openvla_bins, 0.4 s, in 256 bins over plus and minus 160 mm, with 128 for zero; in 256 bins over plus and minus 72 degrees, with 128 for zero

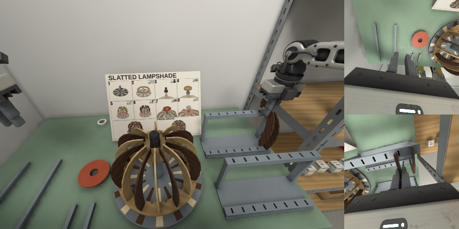R 357 -10 521, 0 78 62, 100 -6 8, 4. L -406 17 358, 0 79 62, 100 4 -5, 18. Base. Head 2 38. Camera 507, 0 -78 -62

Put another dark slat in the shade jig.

78 87 86 128 95 102 0 128 128 128 128 128 128 43 128 128 128 128 128
